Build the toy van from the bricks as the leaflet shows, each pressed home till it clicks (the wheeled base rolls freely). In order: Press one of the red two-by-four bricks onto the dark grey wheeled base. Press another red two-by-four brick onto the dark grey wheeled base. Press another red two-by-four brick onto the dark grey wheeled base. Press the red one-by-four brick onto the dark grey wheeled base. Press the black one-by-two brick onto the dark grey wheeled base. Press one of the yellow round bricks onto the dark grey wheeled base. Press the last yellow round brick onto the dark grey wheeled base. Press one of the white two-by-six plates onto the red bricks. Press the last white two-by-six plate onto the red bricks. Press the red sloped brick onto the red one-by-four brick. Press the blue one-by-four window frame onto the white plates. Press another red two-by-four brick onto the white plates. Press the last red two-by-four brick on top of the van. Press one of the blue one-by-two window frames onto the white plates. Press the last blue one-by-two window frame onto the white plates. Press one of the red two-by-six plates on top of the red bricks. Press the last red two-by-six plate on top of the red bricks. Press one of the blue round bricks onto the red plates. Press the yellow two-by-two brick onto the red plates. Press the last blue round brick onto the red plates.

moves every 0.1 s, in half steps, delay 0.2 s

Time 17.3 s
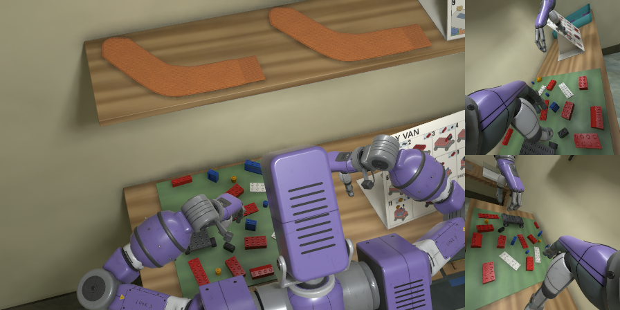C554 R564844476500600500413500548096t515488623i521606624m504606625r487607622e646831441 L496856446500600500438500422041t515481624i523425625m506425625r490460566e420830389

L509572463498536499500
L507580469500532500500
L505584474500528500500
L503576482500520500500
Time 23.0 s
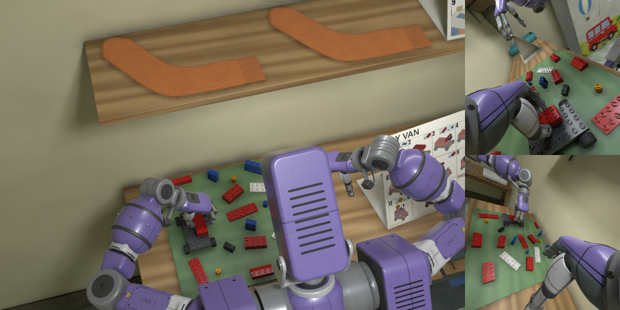C554 R564844476500600500413500548096t515488623i521606624m504606625r487607622e646831441 L473880467499600500404499471027t515474624i524433626m506433626r489457555e424838394

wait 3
L500502500
hold
hold
L500504500t502475492i499513496m500513495r500500501
L501508498t504462484i498520493m500519491
L501510498t504460483i497521493m500520491
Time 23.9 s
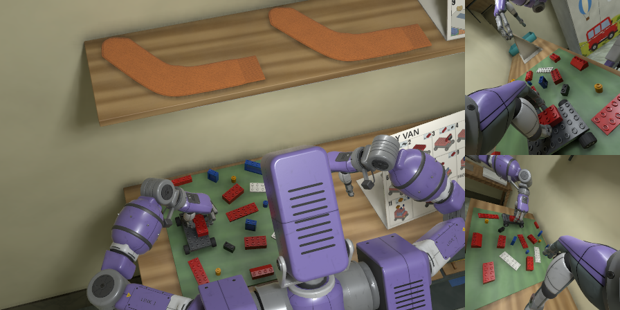C554 R564844476500600500413500548096t515488623i521606624m504606625r487607622e646831441 L473880467499600500404499471026t515474624i524433626m506433626r489457555e424838394

L500512500t504460482i497520493
L500516500
L500520500
L501522498
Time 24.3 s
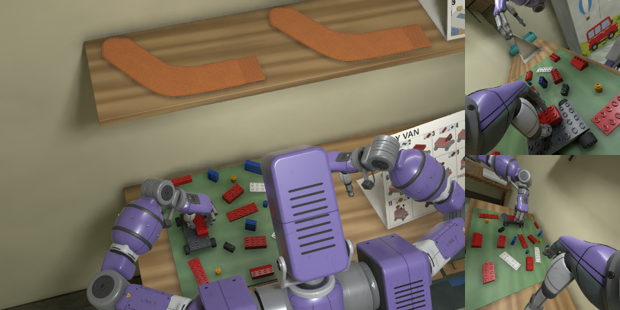C554 R564844476500600500413500548096t515488623i521606624m504606625r487607622e646831441 L473881467499600501404500471025t515474624i524434625m507434625r489457556e424839394

L501526498
L499528498
L498528499
hold
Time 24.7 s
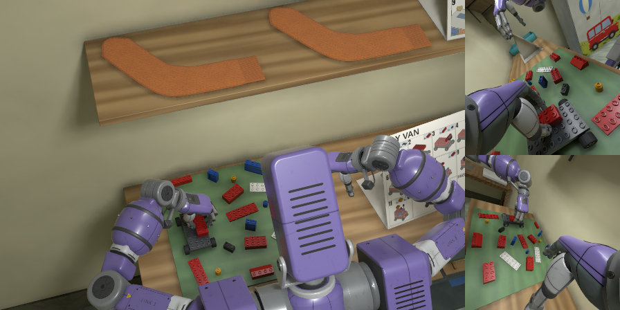C554 R564844476500600500413500548096t515488623i521606624m504606625r487607622e646831441 L473882467499600501404500471025t515474624i524434625m508434625r489457556e425839394

hold
L501516498
L501506498
hold
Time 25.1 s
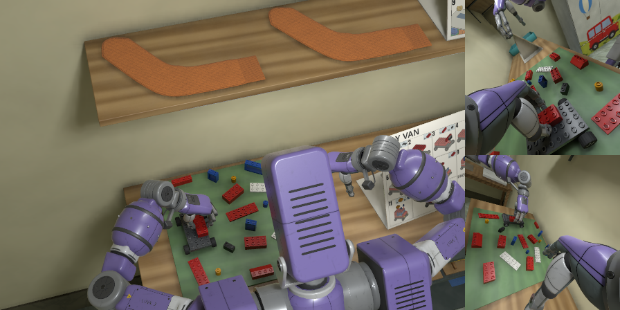C554 R564844476500600500413500548096t515488623i521606624m504606625r487607622e646831441 L473881467500600501404500471025t515474624i524434625m508434625r489457556e425839394

L500506500
hold
hold
hold
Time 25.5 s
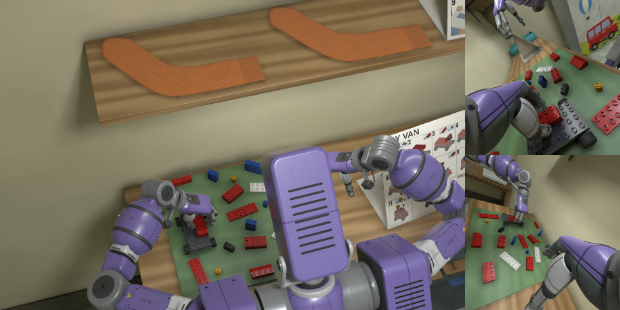C554 R564844476500600500413500548096t515488623i521606624m504606625r487607622e646831441 L473881467499600500404499471025t515474624i524434625m508434625r489457556e425839394

hold
L500504500
L500502500t503469488i498515495m498514494
Lt501489498i499505499m499505499
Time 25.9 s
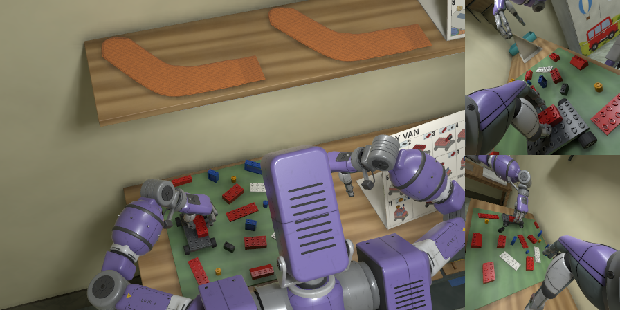C554 R564844476500600500413500548096t515488623i521606624m504606625r487607622e646831441 L473881467499600500404500471025t515474624i524434625m508434625r489457556e425839394

Lt500501500i500499500m501500500
Lt500501500i500499500m501499500
Lt500501500i500498500m501498500
Lt500501500i500498500m500498500
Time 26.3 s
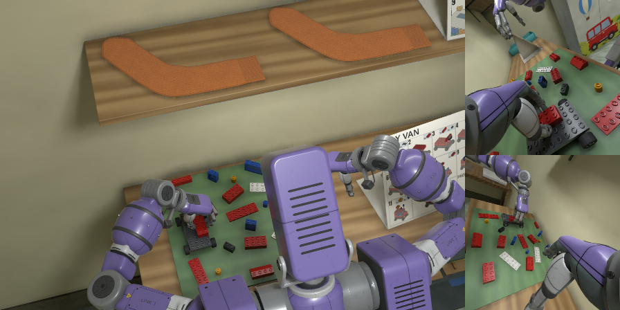C554 R564844476500600500413500548096t515488623i521606624m504606625r487607622e646831441 L473881467499600500404499471028t516476624i524432625m508433625r489457556e425839394

Lt500506500i500495500m500495500r500501501
Lt500507500i500493500m499493500r500501505
Lt500505500i500495500m499495500
Lt500501500r501501505
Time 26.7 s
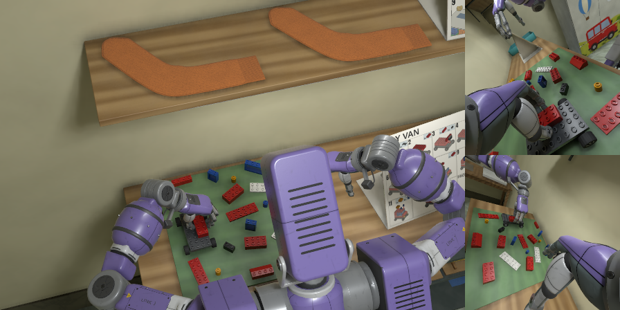C554 R564844476500600500413500548096t515488623i521606624m504606625r487607622e646831441 L473882467499600500404499471039t515481624i524427625m508427625r489458558e425839394

L500496500r501501505
L500478500
L503460505500498500500t500502500i500498500m499497500r500501503
L520462526500488500500t500508500i500492500m499492500
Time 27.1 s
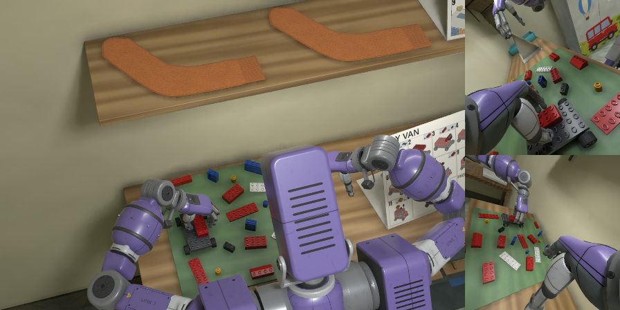C554 R564844476500600500413500548096t515488623i521606624m504606625r487607622e646831441 L473881467499600500404499471042t515482624i524425625m507425625r490459564e424839394

L539476553500476500500t500513500i500487500m500487500
L552492571500468500500t500513500i500487500m500487500
L555504578500466500500e534502557
L555514578502466501500
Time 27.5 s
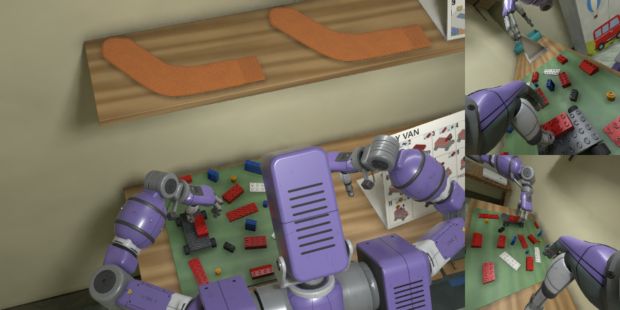C554 R564844476500600500413500548096t515488623i521606624m504606625r487607622e646831441 L478875474499600500408499461062t515492625i524414626m506415625r490460566e428838402

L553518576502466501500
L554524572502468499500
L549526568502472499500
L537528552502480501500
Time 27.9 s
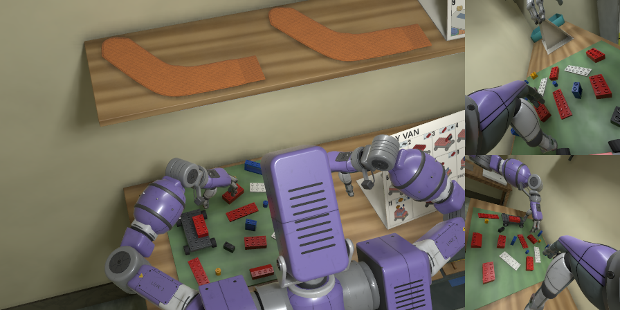C554 R564844476500600500413500548096t515488623i521606624m504606625r487607622e646831441 L489877489499600499420499440074t515498624i524409625m506409625r490460566e437839414

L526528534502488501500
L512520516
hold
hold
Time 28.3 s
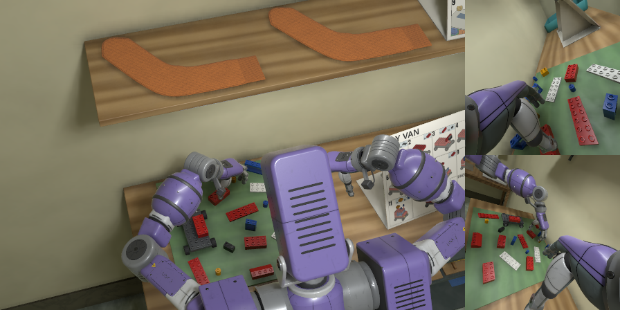C554 R564844476500600500413500548096t515488623i521606624m504606625r487607622e646831441 L497883499499600500428500430074t515498624i524409625m506409625r490460566e443842419

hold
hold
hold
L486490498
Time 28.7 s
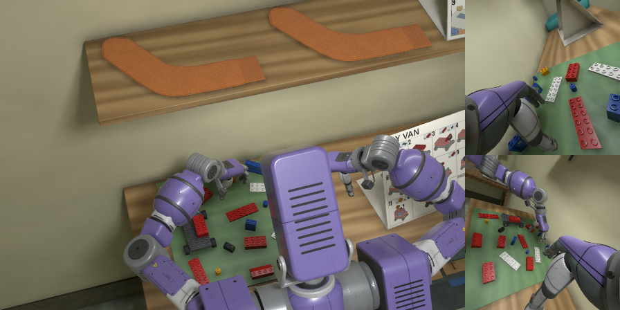C554 R564844476500600500413500548096t515488623i521606624m504606625r487607622e646831441 L497883499499600501428500430074t515498624i524409625m506409625r490460566e443842419

L468480497
L441478494
L426488491498498499500
L417498491
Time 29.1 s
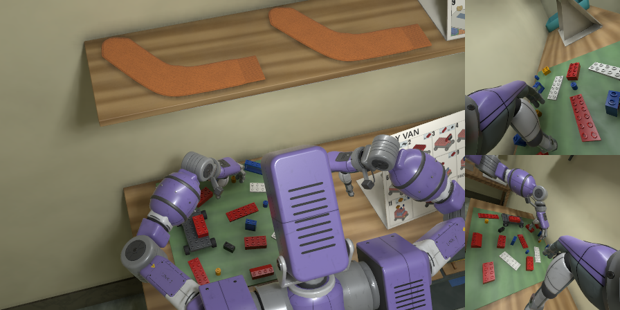C554 R564844476500600500413500548096t515488623i521606624m504606625r487607622e646831441 L491880499499600501428500430074t515498624i524409625m506409625r490460566e440840417

L424506491e473492471
L440516493e479496477
L462520495
L482516499
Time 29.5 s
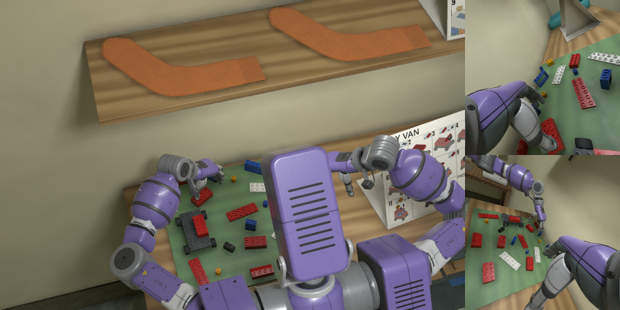C554 R564844476500600500413500548096t515488623i521606624m504606625r487607622e646831441 L475882497500600500429500430074t515498624i524409625m506409625r490460566e435839412

L494506500
hold
hold
L502522499
L502540499t500497500i500503500m500503500
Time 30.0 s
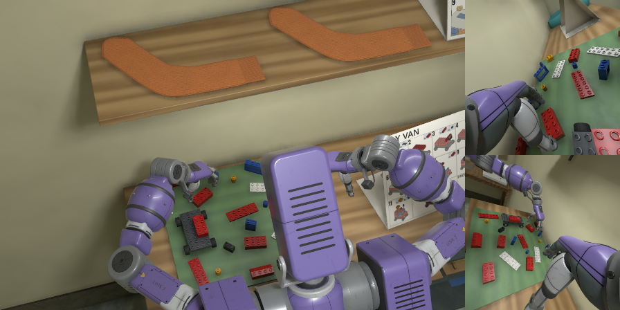C554 R564844476500600500413500548096t515488623i521606624m504606625r487607622e646831441 L473883496500600500429500430074t515498624i524409625m506409625r490460566e434840411

L502536499t500492500i500508500m500508500
L500518500t500488500i500512500m500512500
Lt500489500i500512500m500512500
Lt499500500i499500500m500500499
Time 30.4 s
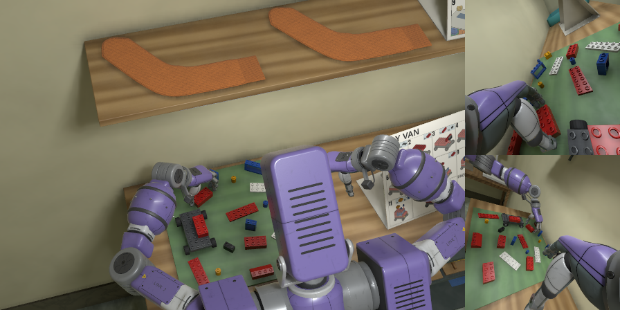C554 R564844476500600500413500548096t515488623i521606624m504606625r487607622e646831441 L473889496500600500429500430061t515492624i524416625m506416625r490460566e435843410

Lt500494500i499501500m500501499r500500499
Lt501487499i499503500m500503499r500500497
L500502500t501484499i500506500m500506500
Lm500506499r500500497
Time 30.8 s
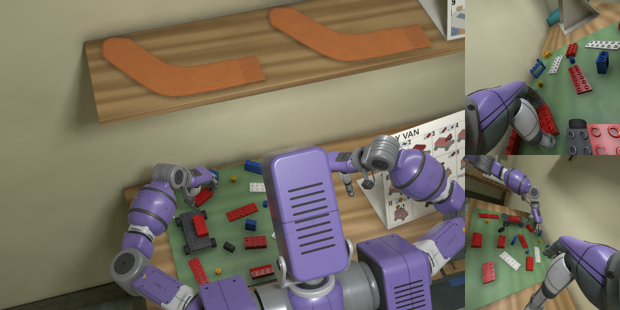C554 R564844476500600500413500548096t515488623i521606624m504606625r487607622e646831441 L473889496500600500429500430059t515491624i523416626m506416625r490460564e435843410

Lt501485499i500509499m500508499r500500497
hold
L500498500r500500497
L500478500500496500500
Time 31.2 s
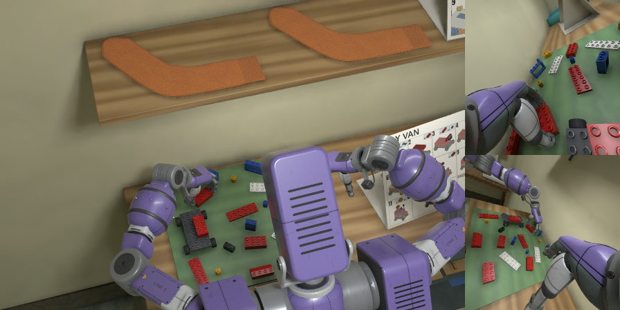C554 R564844476500600500413500548096t515488623i521606624m504606625r487607622e646831441 L473889496500600500429500430059t515491624i524417625m506417625r490460561e435843410

L499456498501490498500r500499497
L496448491501480498500
L497454482500468500500
L493460473500462500500i499507500r500499499
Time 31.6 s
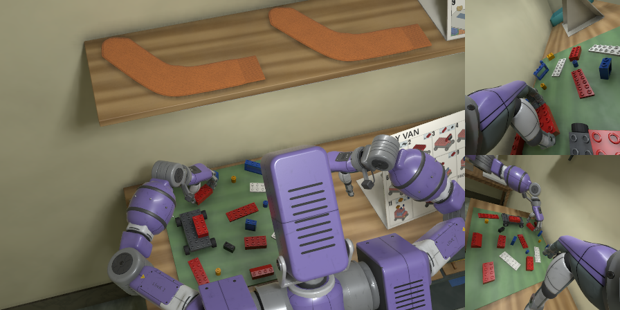C554 R564844476500600500413500548096t515488623i521606624m504606625r487607622e646831441 L473882495500600500434500425059t515491624i524417625m507417625r490459558e433840409

L493466467500460500500
L490472462498460499500
L491476460498460499500r500499499e475482464
L489478459498460499500
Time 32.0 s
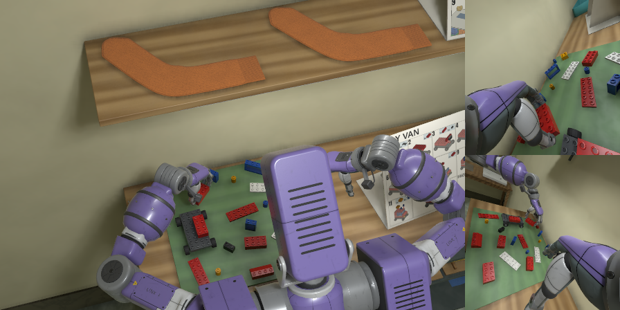C554 R564844476500600500413500548096t515488623i521606624m504606625r487607622e646831441 L472875489500600500457500410059t515491624i524417626m506417625r490458557e428837402

L489482457498460499500
L488484455500460500500
L488486453500460500500
L488490455498460499500
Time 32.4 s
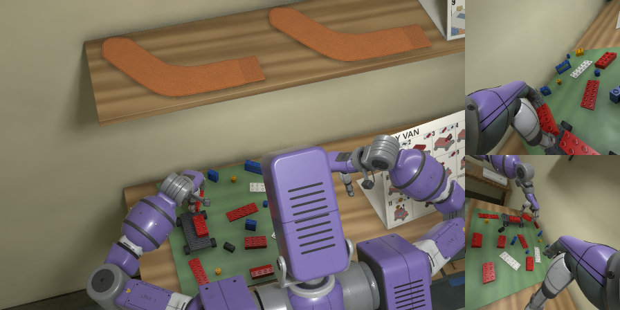C554 R564844476500600500413500548096t515488623i521606624m504606625r487607622e646831441 L469871480500600500484500401059t515491624i524417626m506417625r490457556e423835395

L488494455498460499500
L488500453498460499500
L488506453500462500500
L489520457500468500500
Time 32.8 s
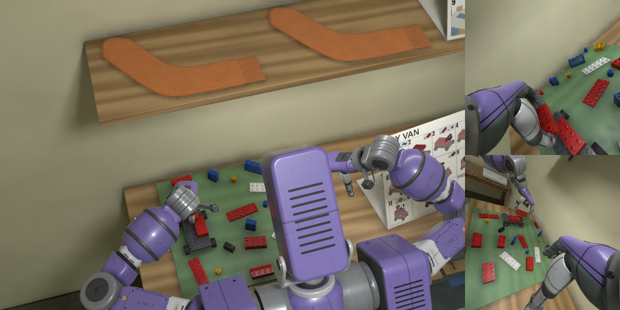C554 R564844476500600500413500548096t515488623i521606624m504606625r487607622e646831441 L467870471501600499513499401059t515491624i524417626m506417625r490457556e421834389

L491530466498476499500
L496524478
hold
L500500500500500500500
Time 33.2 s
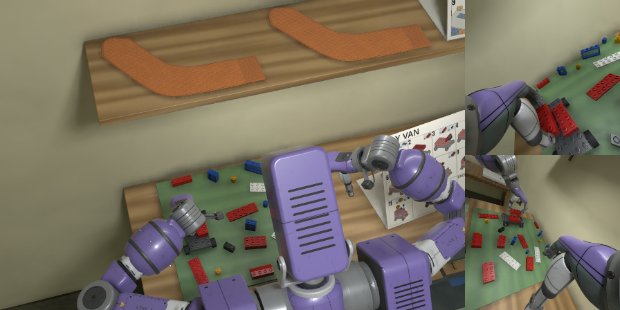C554 R564844476500600500413500548096t515488623i521606624m504606625r487607622e646831441 L465874463501600499530499405059t515491624i524417626m506417625r490457556e420835385

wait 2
L501504502
L501506504501500502500
L499510502
L500510500
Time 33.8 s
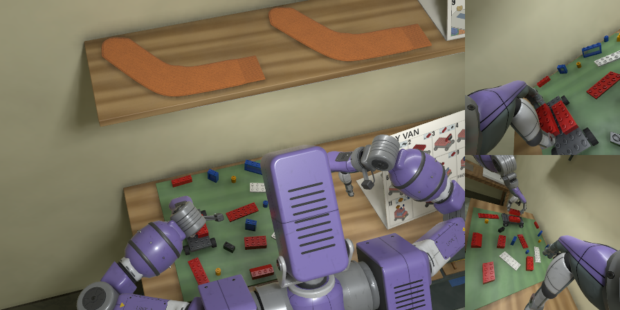C554 R564844476500600500413500548096t515488623i521606624m504606625r487607622e646831441 L465875464501600500530499405059t515491624i524417626m506417625r490457556e421836385

L502516501
L504518501
L502518501
L502514501
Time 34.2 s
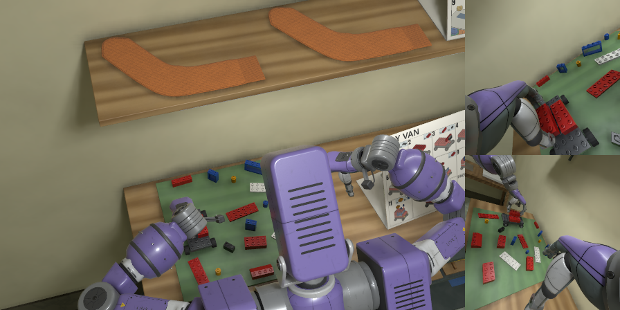C554 R564844476500600500413500548096t515488623i521606624m504606625r487607622e646831441 L465877464500600500530500405059t515491624i524417626m506417625r490457556e421837385

L502510501500498500500
L502508501
hold
L500504500
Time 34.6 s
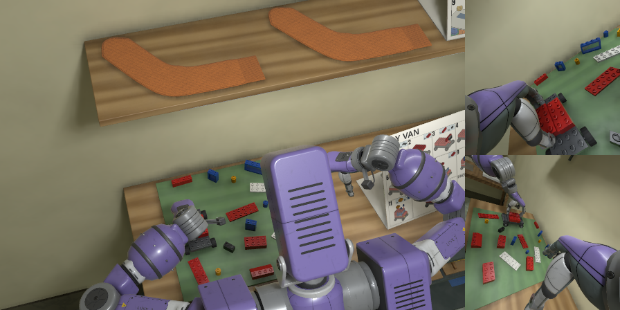C554 R564844476500600500413500548096t515488623i521606624m504606625r487607622e646831441 L465880464500600500531500405059t515491624i524417626m506417625r490457556e421838385

hold
hold
hold
L500500500e498492501
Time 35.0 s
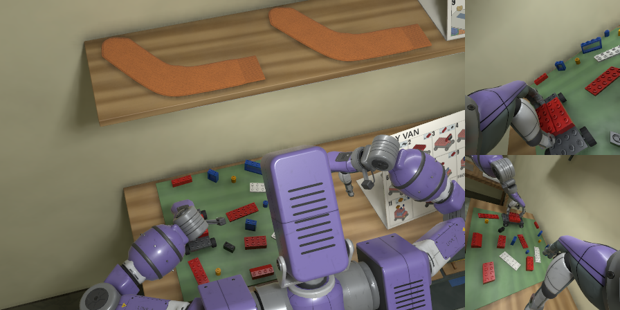C554 R564844476500600500413500548096t515488623i521606624m504606625r487607622e646831441 L465880464500600500531500405059t515491624i524417626m506417625r490457556e421838385

L500496500
hold
hold
L501502498500498500500
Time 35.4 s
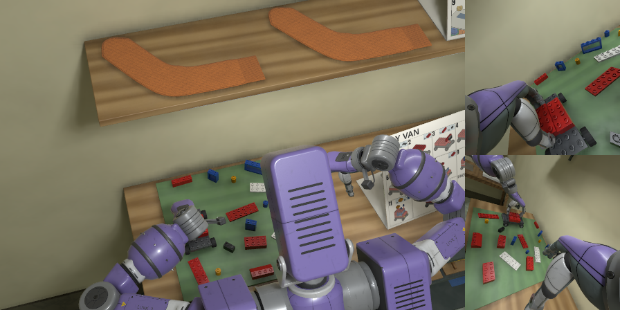C554 R564844476500600500413500548096t515488623i521606624m504606625r487607622e646831441 L465880464500600500531500405059t515491624i524417626m506417625r490457556e421837385

L501506498
hold
hold
hold
hold
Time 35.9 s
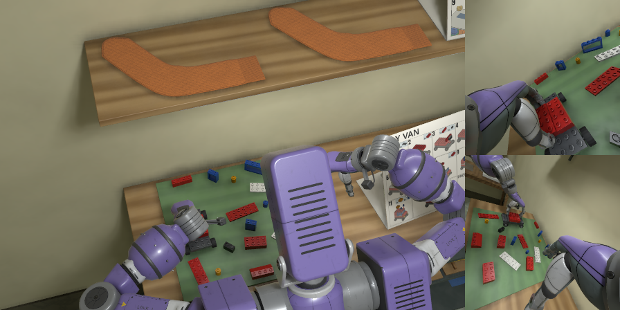C554 R564844476500600500413500548096t515488623i521606624m504606625r487607622e646831441 L465880464500600500532500405059t515491624i524417626m506417625r490457556e421837385

L500504500t502474497i500513499m499513498r500500501
L500506500t504460491i499520497m499519496
L500510500t504458489i498521497m499521495
L500512500t504457488i498522496m499522494
L500516500r500500499
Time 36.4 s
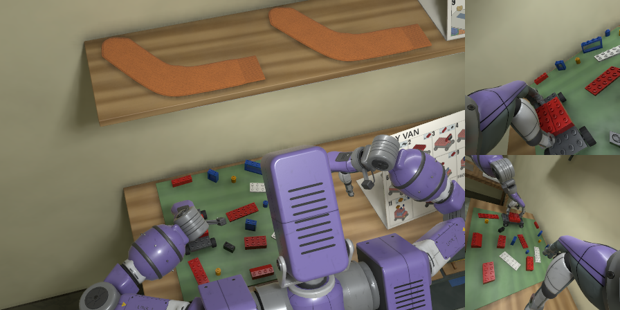C554 R564844476500600500413500548096t515488623i521606624m504606625r487607622e646831441 L465880464500600500532500405057t515490624i524417625m506417625r490457557e421838385

L500520500
L501522498m500521495
L501524498
L501526498
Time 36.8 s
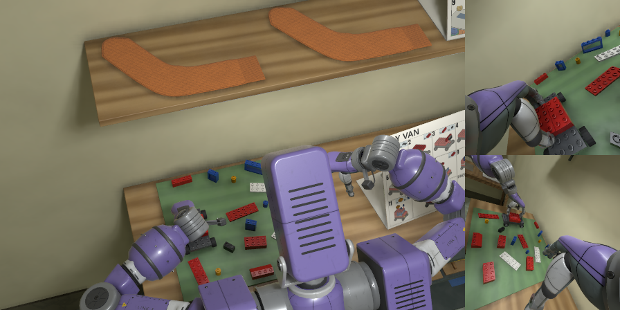C554 R564844476500600500413500548096t515488623i521606624m504606625r487607622e646831441 L466881464500600501532501405057t515490624i524418625m506418625r490457556e421838385

L501528498
hold
L501524496
L501514496
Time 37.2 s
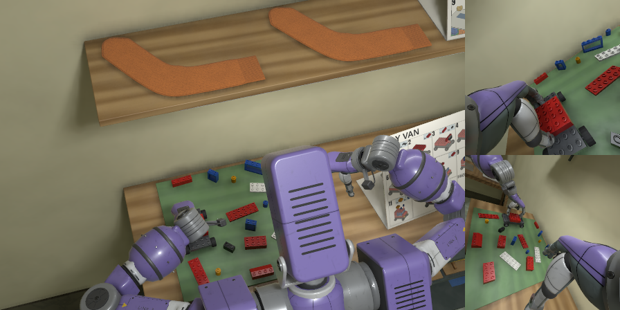C554 R564844476500600500413500548096t515488623i521606624m504606625r487607622e646831441 L465882465500600501532501405057t514490624i524418625m506418625r490457556e421838385

L501506496
L501504498
hold
hold
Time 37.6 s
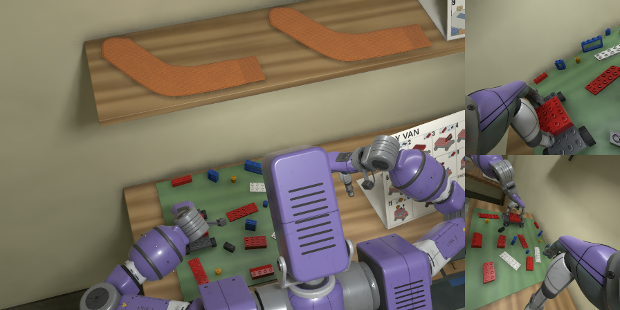C554 R564844476500600500413500548096t515488623i521606624m504606625r487607622e646831441 L466881464500600500532500405057t515490624i524418625m506418625r490457556e421838385

hold
Ri501500500r500492501
Ri502500500m501500500r500462496
Ri502500500m502500500r502437471
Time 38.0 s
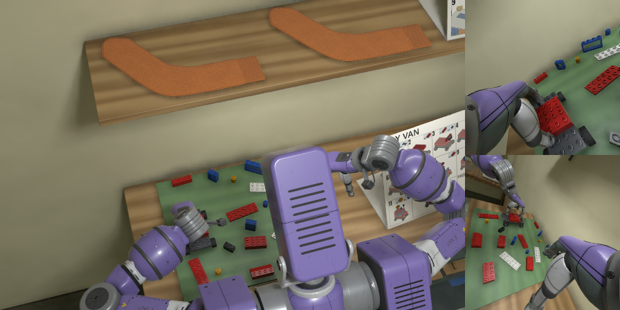C554 R564844476500600500413500548096t515488623i521606624m504606625r487606622e646831441 L466881464500600500532500405057t515490624i524418625m506418625r490457556e421838385

Rm502500500r502447450
Rr503473454
Rr501496473
hold
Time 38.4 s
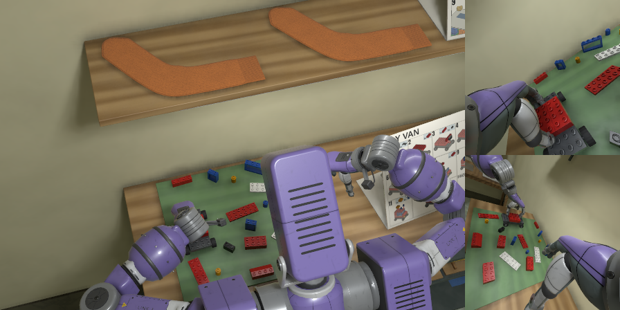C554 R564844476500600500413500548096t515488623i523606624m506606625r489541583e646831441 L466881464500600500532500405057t515490624i524418625m506418625r490457556e421838385

Rr500501496
R488508497500496500500t500505501i500491501m500494500
R468520489500490500500t500511501i500486501m500489500r500500499 L500502500
R441532479500482500500t500512501m500488500 Lt502477497i499511499m500511498
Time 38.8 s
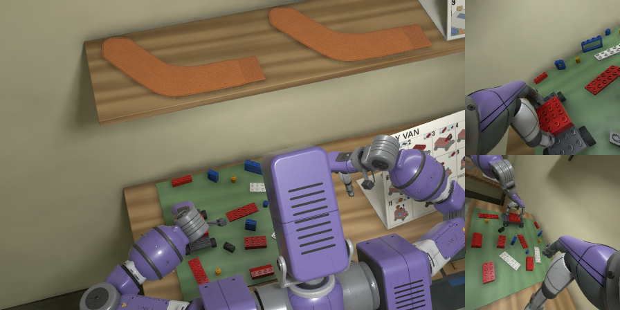C554 R564844476500600500412500548096t515488623i523605624m506606625r490540567e645832441 L466881464500600500532500405057t515490624i524418625m506418625r490457556e421838385

R421538471500476500500t500506500i501496500m500495500 Lt500500499i500501500m500501500
R406542465500472500500t500505500i501499500m500495500 Lt500501500i500499500m500499500
R399540461500470500500t500507501i500496500r500500499 Lt500501500i500498500m500498500
R399540461500470500500t500502500i500499500m500498500r500500499 L500500500t500501500i500497500m500498500
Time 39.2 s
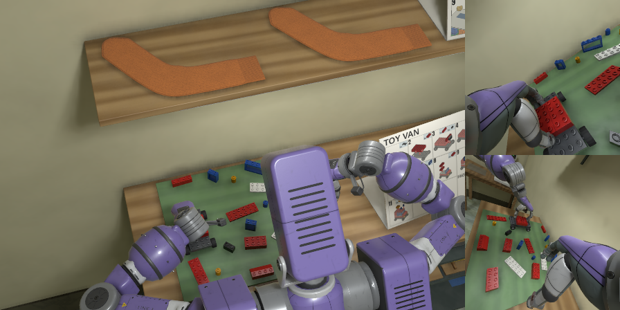C554 R551851471500600500407500536078t515500624i524592625m506595625r490540566e634840449 L466881464500600500532500405060t515492624i524418625m506417625r490457556e421838385

R400540463500470500500m500499500r500500501 Lt500501500i500497500m500497500
R403548462500470500500r500500501 Lt500507500i500492500m500492500r500501504
R408558465499472502500 Lm500492500r500502506
R421570469501472502500 Lt500504500i500496500m500495500r500503507
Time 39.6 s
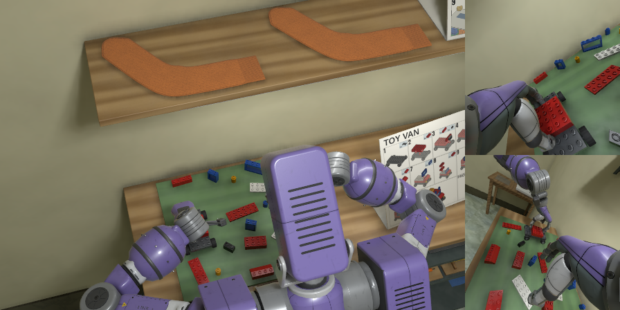C554 R530859463501600500401501515073t515503624i524591625m506592625r490540566e616848457 L466881464500600500532500405065t514494624i524414625m506414625r490457556e421838385

R438584476501476502500 Lt501500500m500500501r500501505
R459586484500480500500 Lm500501500r500500504
R479574492500488500500 Lm500501500
R493548496499494502500 Lt500499501r500500502
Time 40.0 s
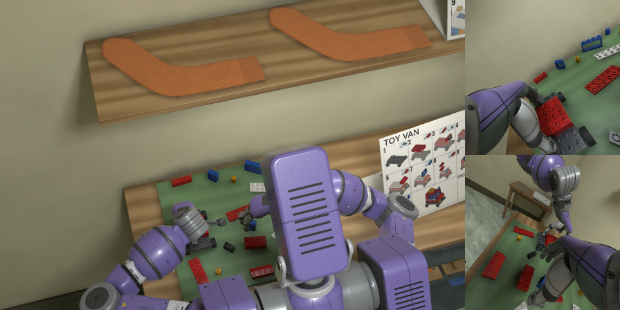C554 R515874458500600500400500496074t515502624i524591625m506592625r490540566e606857456 L466881464500600500532500405076t515499624i524408625m506408625r490460564e421838385

R498522499
L494488500500502500500t500499500
R500500500 L484466499500506500500
L459450499500512500500
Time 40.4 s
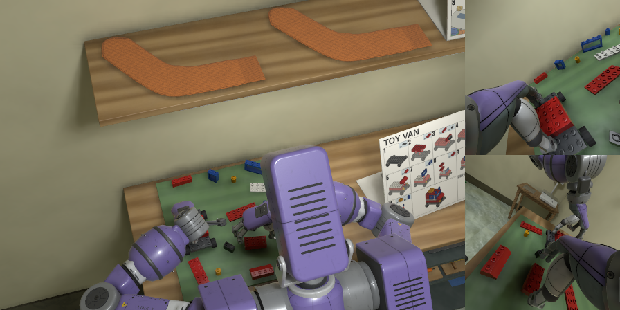C554 R513883457500600500400500492074t515502624i524591625m506592625r490540566e606860454 L465881464500600500532500405074t515498625i524408625m506409625r490460566e421838385

L426452498500518500500
L399462496500522500500
L391474496502522501500
L399482496502518499500
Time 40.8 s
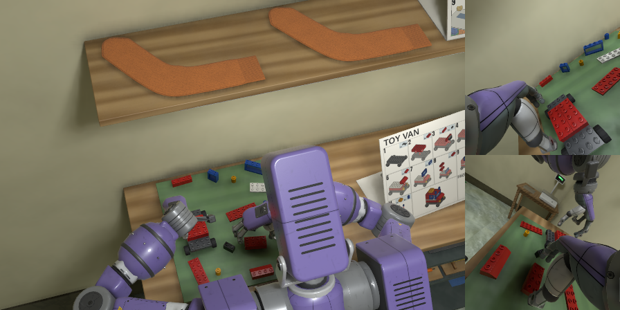C554 R513883457500600500400500492074t515502624i524591625m506592625r490540566e606860454 L452872464500600500520500402074t515498624i524408625m506409625r490460566e417829375

L421490498500512500500
L448494500500506500500
hold
L494500498
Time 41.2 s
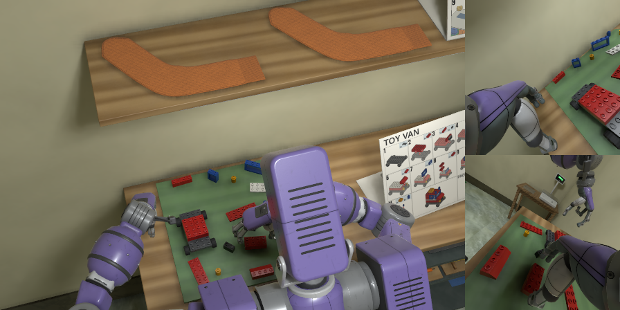C554 R513883457500600500400500492074t515502624i524591625m506592625r490540566e606860454 L436869463500600500511500401074t515498624i524408625m506409625r490460566e416824367

hold
L500500500
R500510500
R499532502502498499500
